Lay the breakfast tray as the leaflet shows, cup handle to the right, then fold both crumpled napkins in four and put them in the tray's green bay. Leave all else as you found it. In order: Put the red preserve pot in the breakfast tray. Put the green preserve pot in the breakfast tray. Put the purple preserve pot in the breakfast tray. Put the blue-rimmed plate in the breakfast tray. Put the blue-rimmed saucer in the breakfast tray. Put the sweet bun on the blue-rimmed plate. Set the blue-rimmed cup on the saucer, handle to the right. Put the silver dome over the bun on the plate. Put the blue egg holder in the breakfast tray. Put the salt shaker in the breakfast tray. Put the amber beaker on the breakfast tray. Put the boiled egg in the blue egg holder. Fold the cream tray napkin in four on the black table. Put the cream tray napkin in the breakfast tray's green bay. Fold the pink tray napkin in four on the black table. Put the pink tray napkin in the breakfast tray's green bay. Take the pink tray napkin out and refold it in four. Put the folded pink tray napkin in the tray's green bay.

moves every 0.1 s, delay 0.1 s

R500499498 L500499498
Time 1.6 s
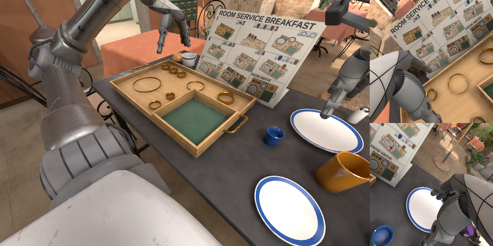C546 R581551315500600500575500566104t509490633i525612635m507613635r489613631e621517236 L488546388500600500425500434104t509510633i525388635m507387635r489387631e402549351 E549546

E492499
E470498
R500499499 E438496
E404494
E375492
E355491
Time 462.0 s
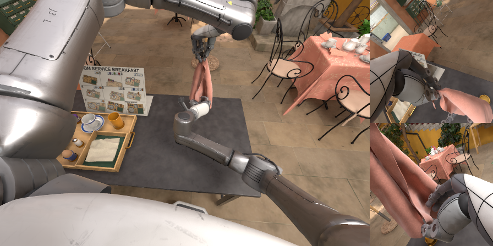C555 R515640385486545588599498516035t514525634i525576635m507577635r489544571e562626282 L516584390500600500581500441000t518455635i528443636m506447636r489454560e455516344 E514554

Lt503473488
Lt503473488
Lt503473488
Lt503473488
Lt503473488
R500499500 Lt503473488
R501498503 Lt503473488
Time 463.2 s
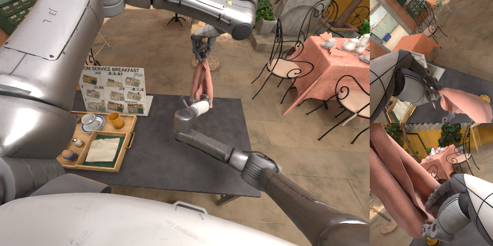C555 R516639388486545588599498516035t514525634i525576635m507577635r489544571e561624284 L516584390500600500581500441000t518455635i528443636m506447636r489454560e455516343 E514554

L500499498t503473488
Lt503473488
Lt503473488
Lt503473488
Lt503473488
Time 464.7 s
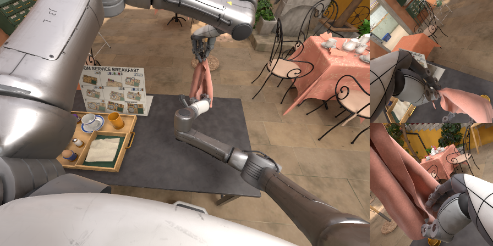C555 R516639388486545588599498516035t514525634i525576635m507576635r489544571e561624284 L516584390500600500581500441000t518455635i528443636m506447636r489454560e455516344 E514554

Ri500495500m500495500 Lt503473488
Rt501504500i500495500m500495500 Lt503473488
Rt501503500i500495500m500495500 Lt503473488
Rt500503500i500495500m500495500 Lt503473488
Rt501503500i500495500m500495500 Lt503473488
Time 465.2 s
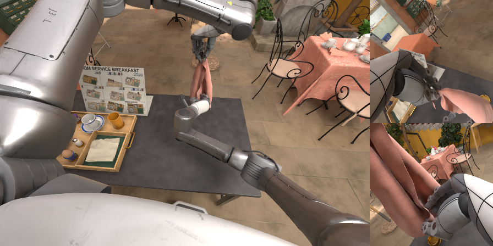C555 R516639388486545588599498516021t515530634i526568636m507568635r489544571e561624284 L516584390500600500581500441000t518455635i528443636m506447636r489454560e455516344 E514554

Rt501503500i500495500m500495500 Lt503473488
Rt501504500i500495500m500495500 Lt503473488
Ri500494500m500495500 Lt503473488
Rt501504501i500494500m500495500 Lt503473488
Ri500494500m500495500 Lt503473488
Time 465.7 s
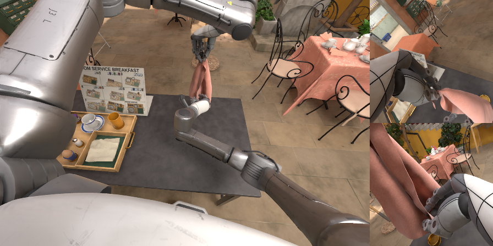C555 R516639388486545588599498516009t516535634i526560636m507561636r489544571e561624284 L516584390500600500581500441000t518455635i528443636m506447636r489454560e455516344 E514554

Rt501504500i500494500m500495500 Lt503473488
Rt501506500i500494499m500494500 Lt503473488
Rt501506500i500494499m500494500 Lt503473488
Rt501505500m500495500 Lt503473488
Rt501507499 Lt503473488
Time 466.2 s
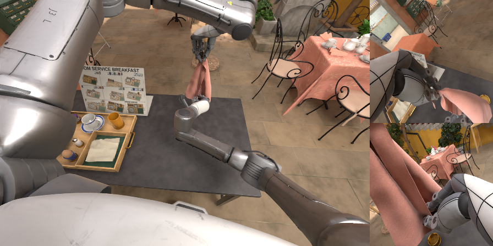C555 R516639388486545588599498516000t517540635i526553636m507554636r489544571e561624284 L516584390500600500581500441000t518455635i528443636m506447636r489454560e455516344 E514554

Rt501505499m500498499 Lt503473488
Rt502514496i498494498m499494496r500500499 Lt503473488
Rt503523492i496490496m499489494r500500497 Lt503473488
Rt504529488i495487494m498486492 Lt503473488
Rt503528488r500500497 Lt503473488
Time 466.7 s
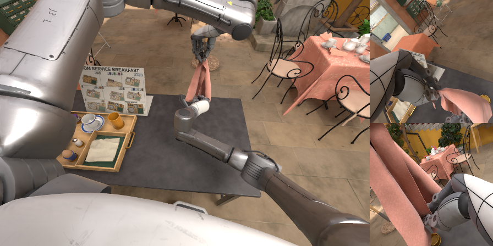C555 R516639388486545588599498516000t517541635i526552635m509553636r489544569e561624284 L516584390500600500581500441000t518455635i528443636m506447636r489454560e455516344 E514554

Rt503528488r500500497 Lt503473488
Rt503527488r500500497 Lt503473488
Rt503527489i494489495r500500497 Lt503473488
Rt503527489r500501497 Lt503473488
Rt503527489r500501497 Lt503473488
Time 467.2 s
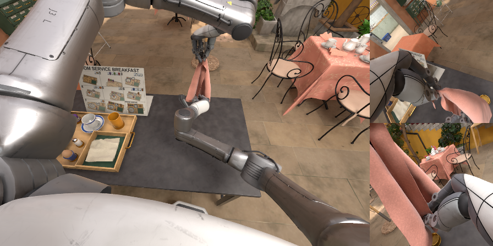C555 R516639388486545588599498516000t517542635i525552635m508552636r489544564e561624284 L516584390500600500581500441000t518455635i528443636m506447636r489454560e455516344 E514554

Rt503527489i496487495r500501497 Lt503473488
Rt503527488 Lt503473488
Rt503527488r500501498 Lt503473488
Rt503527489 Lt503473488
Rt503527489r500502499 Lt503473488
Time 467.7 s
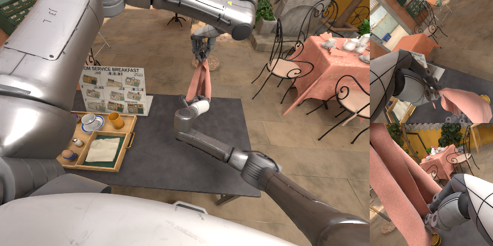C555 R516639388486545588599498516000t517542635i524552635m507552636r489545561e561624284 L516584390500600500581500441000t518455635i528443636m506447636r489454560e455516344 E514554

Rt503527489 Lt503473488
Rt503527489 Lt503473488
Rt503527489 Lt503473488
Rt503527489 Lt503473488
Rt503527489 Lt503473488
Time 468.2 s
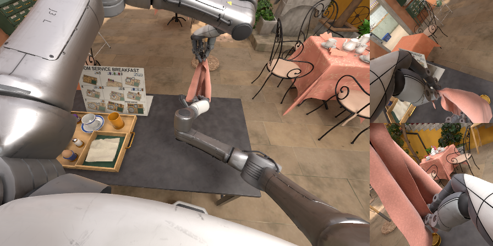C555 R516639388486545588599498516000t517542635i524552635m507552636r489547560e561624284 L516584390500600500581500441000t518455635i528443636m506447636r489454560e455516344 E514554

Rt503527489 Lt503473488
Rt503527489 Lt503473488
Rt503527489 Lt503473488
Rt503527489 Lt503473488
Rt503527489 Lt503473488
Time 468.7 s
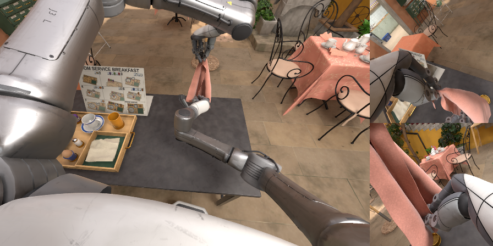C555 R516639388486545588599498516000t517542635i524552635m507552636r489547560e561624284 L516584390500600500581500441000t518455635i528443636m506447636r489454560e455516344 E514554

Rt503527489 Lt503473488
Rt503527489 Lt503473488
R501498499500499499500t503527489 L499499499500501500500t503473488
R501498499499498498500t503527489 L497500499500502500500t503473488
R501497499498497497500t503527489 L495501499500503500500t503473488
R501497499497496496500t503527489 L493502499500503500500t503473488
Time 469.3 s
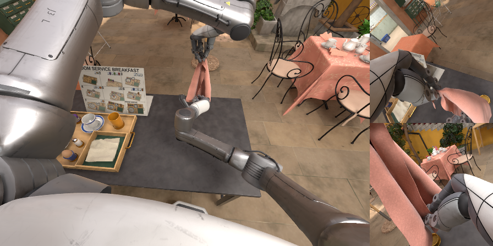C555 R516639388485546587598496519000t517542635i524552635m507552636r489547560e563624284 L515584390500600500579500439000t518455635i528443636m506447636r489454560e453516344 E514554

R502496500496495495500t503527489 L492502500500504500500t503472488
R502496500495494494500t503527489 L491502501500505500500t503472488
R502495500495493493500t503527489 L489503501500506500500t503473488
R502495500494492492500t503527489e513491508 L487504501500507500500t503473488
R502495500493492492500t503527489 L487504501500507499500t503472488
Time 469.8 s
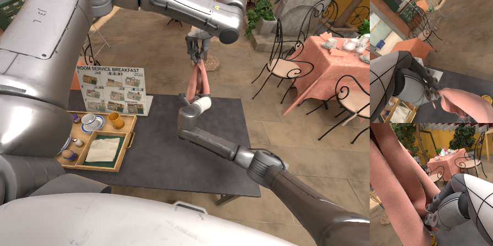C555 R516638389481557580594486532000t517542635i524552635m507552636r489547560e568622286 L509586391500600500572500431000t518455635i528443636m506447636r489454560e446516344 E514554

R502494500493492491500t503527489 L487503502500507499500t503472488
R502494500494492491500t503527489 L487503502500507500500t503472488
R502495500494491491500t503527489 L487503501500507500500t503472488
R502495500493491492500t503527489 L487504501500507500500t503472488
R503495500493491492500t503527489 L487504501500508500500t503472488
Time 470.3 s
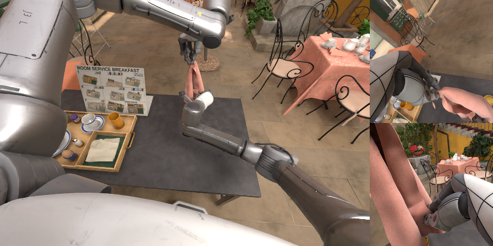C555 R517636389480568571586478546000t517542635i524552635m507552636r489547560e574618289 L503588393500600500564500423000t517455635i528443636m506447636r489454560e437517344 E514554

R502495500493492491500t503527489e512487510 L486504501500508500500t503472488e484501499
R502495500493492491500t503527489 L487504501500507500500t503472488
R502494500493491491500t503527489 L487503502501507500500t503472488
R503495500493491492500t503527489 L487504501500507500500t503472488
R502495500493492492500t503527489 L487504501500507500500t503472488
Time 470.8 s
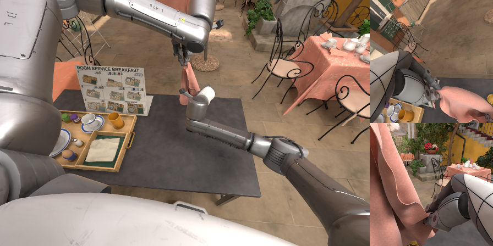C555 R518635389482579559574472561000t517542635i524552635m507552636r489547560e580611293 L496591394500600500553500415000t517455635i528443636m506447636r489454560e427517343 E514554

R502495500493492492500t503527489 L487504501500507500500t503472488
R501494501493491491500t503527489 L488504501500508499500t503472488
R501495500493491491500t503527489 L488504501500508499500t503472488
R501494500494492491500t503527489 L488504500500507500500t503472488
R502495500494492492500t503527489e506483510 L489504501500507500500t503472488
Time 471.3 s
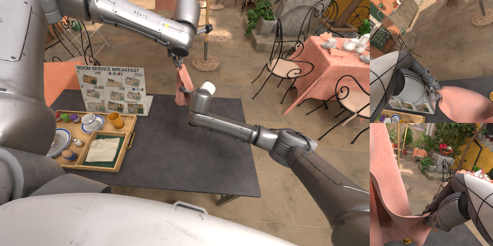C555 R519633389487588546559470574000t517542635i524552635m507552636r489547560e583605297 L490593395500600500541500409000t517455635i528443636m506447636r489454560e418519342 E514554

R501495501493491492500t503527489 L490504501500507500500t503472488
R501495500493491491500t503527489 L490504501501507500500t503472488
R501494500493492491500t503527489 L489504501501508500500t503472488
R501494500493492492500t503527489 L489505500500507500500t503472488
R501495500493491492500t503527489 L487506501500506499500t503472488
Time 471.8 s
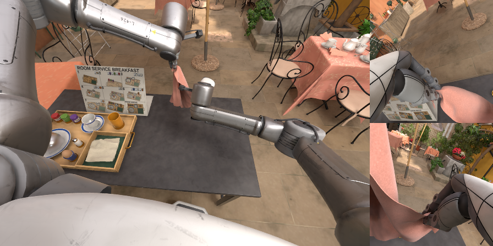C555 R519631390495594534543472586000t517542635i524552635m507552636r489547560e585597301 L484596397500600500529500404000t517455635i528443636m506447636r489454560e410521339 E514554

R501495500493491491500t503527489 L487507501500505499500t503472488e488503496
R501495500493492491500t503527489 L485507502500504500500t503472488
R500495500493492492500t503527489 L486508501500504500500t503472488
R500495500493492492500t503527489 L486509501500504500500t503472488
R500494500493491491500t503527489 L487509501500504500500t503472488
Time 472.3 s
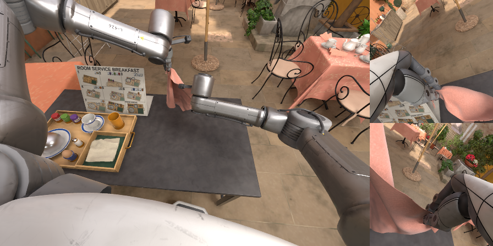C555 R520630390506597522525477594000t517542635i524552635m507552636r489547560e585590305 L477601398500600500521499402000t517455635i528443636m506447636r489454560e403523337 E514554

R500495500493491491500t503527489e497481510 L486509502501504500500t503472488
R500494501493492492500t503527489 L487510501500504500500t503472488
R500492501493492494500t503527489 L487510501500504500500t503472488
R500488501493491497500t503527489 L487509501500504500500t503472488
R499480503494490501500t503527489 L487510501501504500500t503472488
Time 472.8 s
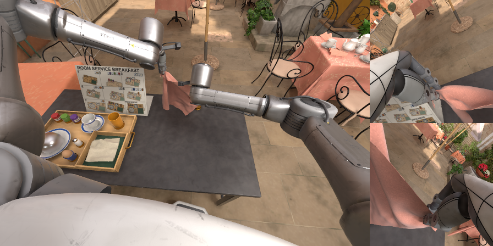C555 R520626391515598511508487599000t517542635i524552635m507552636r489547560e585581309 L469606400500600499514499401000t517455635i528443636m506447636r489454560e397526334 E514554

R497475504494490504500t503527489 L488509501501503500500t503472488
R495474504494491505500t503527489 L490508501500503500500t503472488
R495478503494493505500t503527489 L491507500500503500500t503472488
R495481503495494505500t503527489 L492506500500503499500t503472488
R496484502497495504500t503527489e499488504 L493504500500502500500t503472488
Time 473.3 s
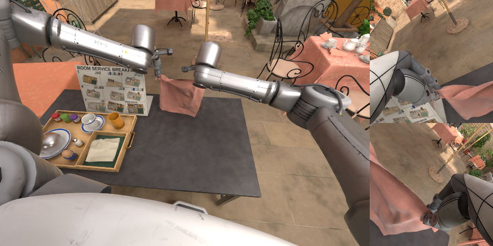C555 R517615393506600502493498600000t517542635i524552635m507552636r489547560e586573311 L463611401501600500508500400000t517455635i528443636m506447636r489454560e392529332 E514554

R497488501498496503500t503527489 L496503499500502500500t503472488
R499491500t503527489 L498501499t503472488
R500495499499499501500t503527489 Lt503472488
Rt503527489 Lt503472488
Rt503527489 Lt503472488
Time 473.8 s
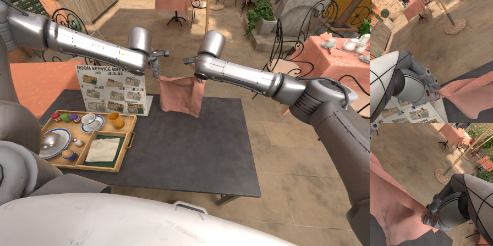C555 R516612394504600500490500600000t517542635i524552635m507552636r489547560e587570312 L462612401500600500506500400000t517455635i528443636m506447636r489454560e391530332 E514554

Rt503527489 Lt503472488
Rt503527489 Lt503472488
Rt503527489 Lt503472488
Rt503527489 Lt503472488
Rt503527489 Lt503472488
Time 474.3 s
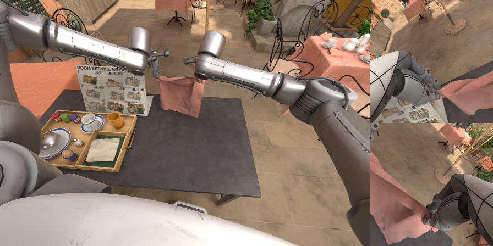C555 R516612394504600500490500600000t517542635i524552635m507552636r489547560e587570312 L462612401500600500506500400000t517455635i528443636m506447636r489454560e391530332 E514554

R501499498t503527489 Lt503472488
Rt503527489 Lt503472488
Rt503527489 Lt503472488
R501499498t503527489 Lt503472488
Rt503527489 Lt503472488
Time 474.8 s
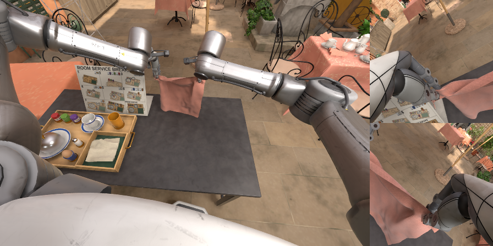C555 R516612393504600501490500600000t517542635i524552635m507552636r489547560e587570312 L462612401500600500506500400000t517455635i528443636m506447636r489454560e391530332 E514554

Rt503527489 Lt503472488
Rt503527489 Lt503472488
Rt503527489 Lt503472488
Rt503527489 Lt503472488
Rt503527489 Lt503472488
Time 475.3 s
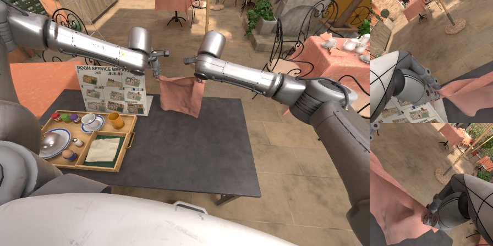C555 R516612393504600500490500600000t517542635i524552635m507552636r489547560e587570312 L462612401500600500506500400000t517455635i528443636m506447636r489454560e391530332 E514554

Rt503527489 Lt503472488
Rt503527489 Lt503472488
Rt503527489 Lt503472488
Rt503527489 Lt503472488
Rt503527489 Lt503472488
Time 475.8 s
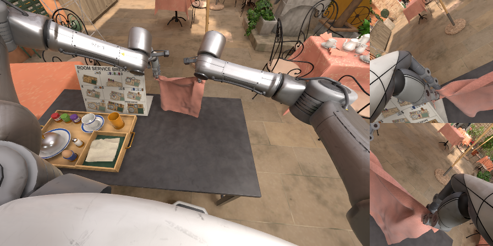C555 R516612393504600500490500600000t517542635i524552635m507552636r489547560e587570312 L462612401500600500506500400000t517455635i528443636m506447636r489454560e391530332 E514554

Rt503527489 Lt503472488
Rt503527489 Lt503472488
Rt503527489 Lt503472488
Rt503527489 Lt503472488
Rt503527489 Lt503472488
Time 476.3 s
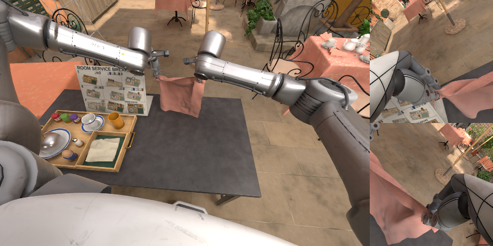C555 R516612393504600500490500600000t517542635i524552635m507552636r489547560e587570312 L462612401500600500506500400000t517455635i528443636m506447636r489454560e391530332 E514554

Rt503527489 Lt503472488
Rt503527489 Lt503472488
Rt503527489 Lt503472488
Rt503527489 Lt503472488
Rt503527489 Lt503472488
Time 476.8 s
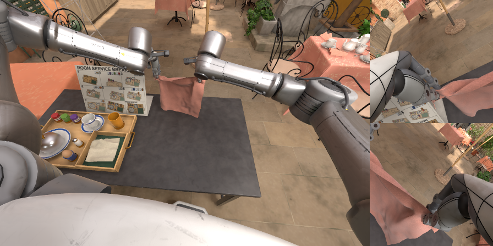C555 R516612393504600501490500600000t517542635i524552635m507552636r489547560e587570312 L462612401500600500506500400000t517455635i528443636m506447636r489454560e391530332 E514554

Rt503527489 Lt503472488
Rt503527489 Lt503472488
Rt503527489 Lt503472488
Rt503527489 Lt503472488
R501500498t503527489 L501500498t503472488
R501502498t503527489 L501502498t503472488e505499503
R502506498500501500500t503527489 L501506498t503472488e506501504
R502511498t503527489 L501510498t503472488e504506504
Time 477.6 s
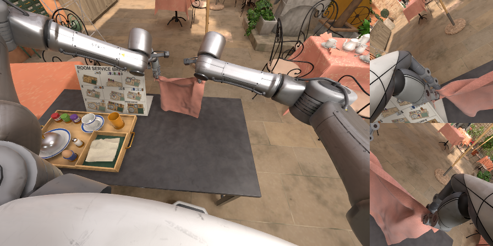C555 R516614393505600500491500600000t517542635i524552635m507552636r489547560e587571312 L462614401500600500506500400000t517455635i528443636m506447636r489454560e392529332 E514554

R501515496500502500500t503527489 L500516496t503472488
R500519492t503527489 L499519492501500501500t503472488
R500519487501502499500t503527489 L498519487t503472488
R499518480502501499500t503527489 L498517480502500500500t503472488
R498514476502500500500t503527489 L498514476t503472488
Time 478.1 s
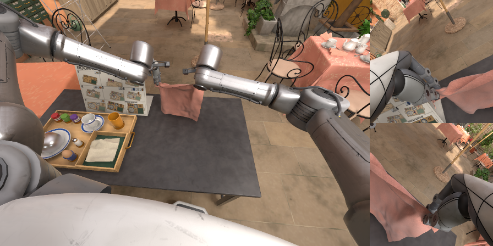C555 R515624387505600502493498600000t517542635i524552635m507552636r489547560e587578309 L461624395500600502507502400000t517455635i528443636m506447636r489454560e390535332 E514554

R498514474t503527489 L498513474502500500500t503472488
R498514474501500500500t503527489e507512493 L498514474t503472488
R497516475501500500500t503527489e506512493 L497515475501500500500t503472488
R497516477501500500500t503527489 L497516477501500500500t503472488
R498517477502500500500t503527489 L497517477503500500500t503472488e497511499
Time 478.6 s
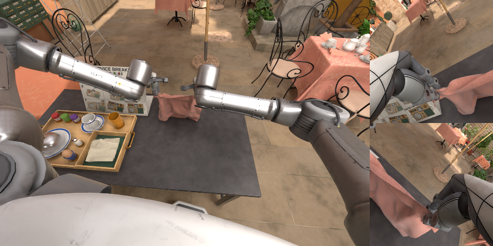C555 R514631377505600504493496600000t517542635i524552635m507552636r489547560e591585306 L460630385500600504507504400000t517455635i528443636m506447636r489454560e386541330 E514554

R498517477504499501500t503527489 L498518477504500501500t503472488e498515500
R498518477504499501500t503527489 L499518477504500501500t503472488e498518500
R498519477504500500500t503527489 L498519477504500500500t503472488e497519499
R498519478504500500500t503527489 L498519478503500500500t503472488
R497519478503500500500t503527489 L497519478503500500500t503472488
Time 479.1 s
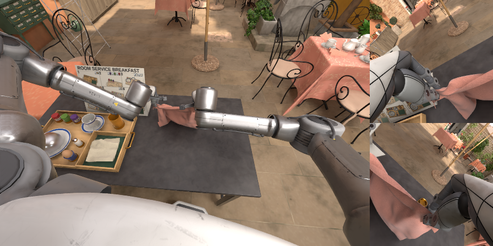C555 R512641366505599511493489599000t517542635i524551635m507552636r489547560e594595299 L458641374499599511507511401000t517455635i528443636m506447636r489454560e384549329 E514554

R498519478503499500500t503527489 L498518478503500500500t503472488
R498518478503500501500t503527489 L498518478504500500500t503472488
R498519478503500501500t503527489 L498519478504500501500t503472488
R498519478503500500500t503527489e501516489 L498519478503500501500t503472488e502519500
R498519478504499500500t503527489e501515489 L498519478503500500500t503472488e503519500
